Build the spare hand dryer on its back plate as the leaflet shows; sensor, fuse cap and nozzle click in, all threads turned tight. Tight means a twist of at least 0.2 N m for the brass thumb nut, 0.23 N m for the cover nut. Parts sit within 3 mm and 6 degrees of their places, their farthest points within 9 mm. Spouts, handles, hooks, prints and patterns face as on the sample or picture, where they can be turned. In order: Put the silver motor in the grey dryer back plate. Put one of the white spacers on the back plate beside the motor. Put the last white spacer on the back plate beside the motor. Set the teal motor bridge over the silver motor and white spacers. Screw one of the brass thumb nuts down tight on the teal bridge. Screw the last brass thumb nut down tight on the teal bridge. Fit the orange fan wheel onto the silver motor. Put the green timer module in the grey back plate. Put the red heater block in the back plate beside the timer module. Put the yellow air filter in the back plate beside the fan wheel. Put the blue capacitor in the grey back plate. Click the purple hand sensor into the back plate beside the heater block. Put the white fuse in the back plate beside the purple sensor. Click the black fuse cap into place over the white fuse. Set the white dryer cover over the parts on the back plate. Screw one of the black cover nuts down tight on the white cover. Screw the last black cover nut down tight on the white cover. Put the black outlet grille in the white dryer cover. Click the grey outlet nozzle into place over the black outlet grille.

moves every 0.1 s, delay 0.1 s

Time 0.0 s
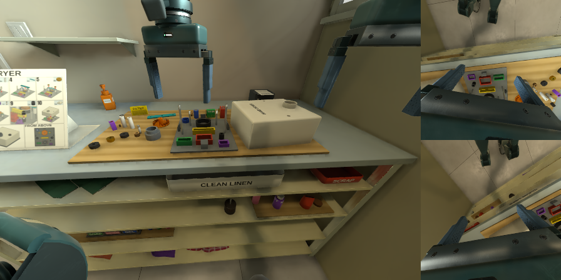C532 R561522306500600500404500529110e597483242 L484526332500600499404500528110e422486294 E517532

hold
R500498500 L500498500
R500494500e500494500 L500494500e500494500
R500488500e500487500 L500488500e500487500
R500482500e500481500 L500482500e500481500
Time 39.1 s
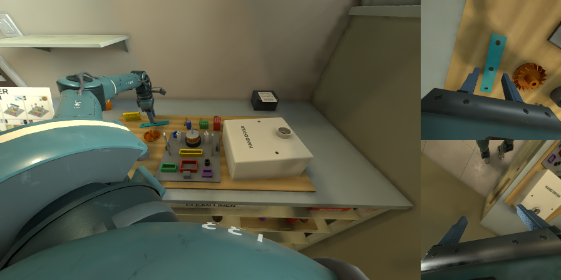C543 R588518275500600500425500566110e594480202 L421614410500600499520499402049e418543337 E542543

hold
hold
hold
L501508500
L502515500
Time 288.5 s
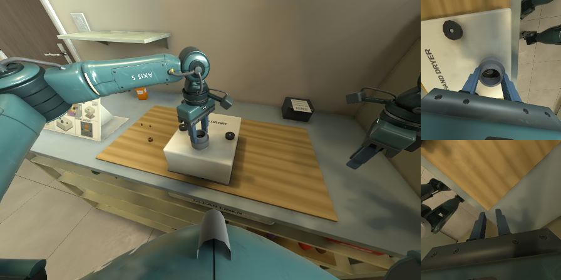C543 R592575307500600500575500567022e635535248 L491581338500600500442500418045e421530310 E501543

L500508501
L500509500
L500510500
L499513500
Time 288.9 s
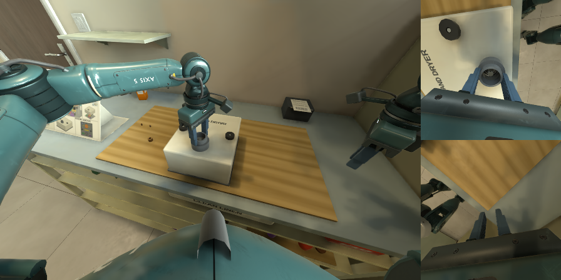C543 R592574308500600501575499567022e635535248 L491583338499600500442500418045e422530310 E501543

L499516500
L499517500
L499516500
L499509500
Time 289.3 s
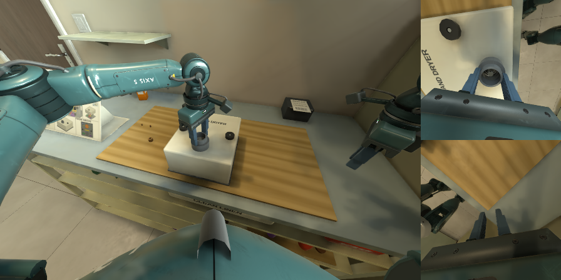C543 R592575308500600501575499567022e635535248 L491583339500600501443501418045e421531311 E501543

L499503500
L499501500
hold
hold
hold
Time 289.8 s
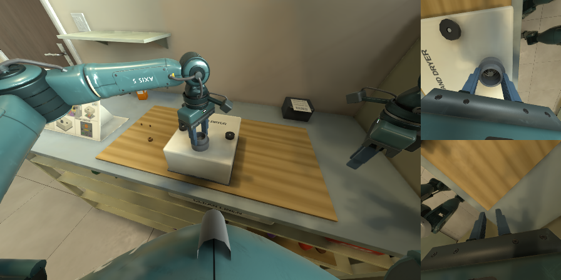C543 R592574307500600500575500567022e635535248 L491583338500600501442501418045e421530310 E501543

L499500500
L499499500
hold
hold
L499499500499501500511
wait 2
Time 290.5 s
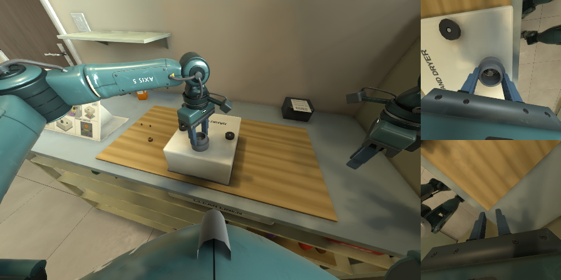C543 R592574307500600500575500567022e635535248 L490583338500600500442500418052e421530310 E501543

hold
L500494500500499500500
L498485501
L487480504500496500500
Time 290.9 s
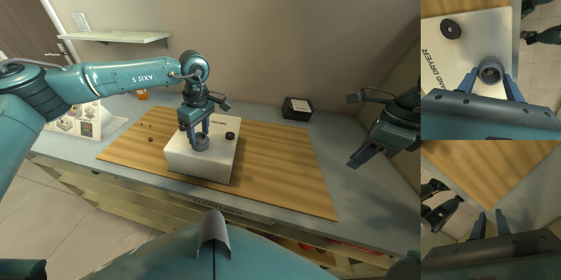C543 R592574307500600500575500567022e635535248 L490580338500600500443500418056e421529310 E501543

L471482508500492501500
L459486512500489501500
L454489513500488500500
L456492512500488500500
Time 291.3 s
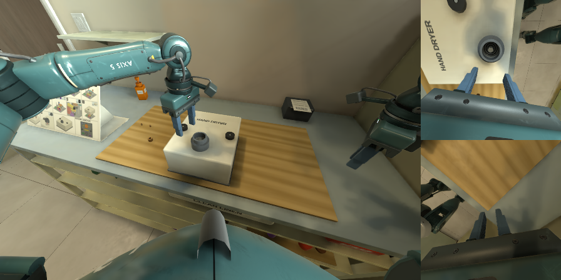C543 R592574307500600500575500567022e635535248 L478574342499600500453500412056e414527307 E501543

L462494511500490500500
L470497509500492500500
L478499506500494500500
L486501504500496501500
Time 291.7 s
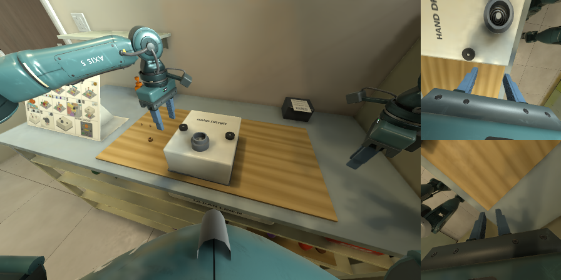C543 R592574307500600500575500567022e635535248 L463571346500600500465500406056e404527302 E501543

L491503503500498501500e496498497
L495503502500499500500
hold
hold
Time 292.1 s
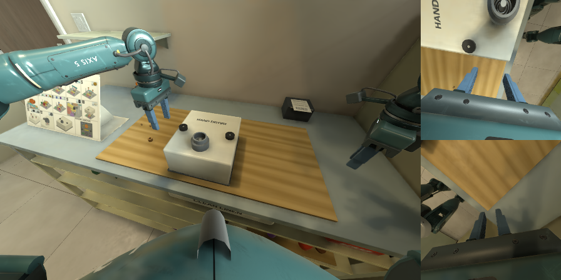C543 R592575307500600500575500567022e635535248 L459572347500600500468500405056e402527300 E501543

hold
hold
hold
hold
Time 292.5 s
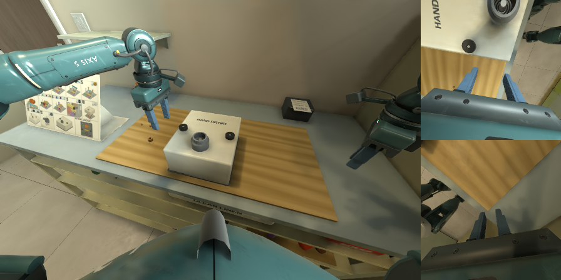C543 R592575307500600500575500567022e635535248 L459572347500600500468500405056e402527300 E501543

hold
hold
hold
hold
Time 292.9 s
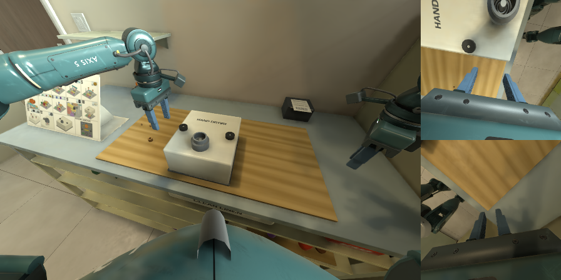C543 R592575307500600500575500567022e635535248 L459572347500600500468500405056e402527300 E501543

done
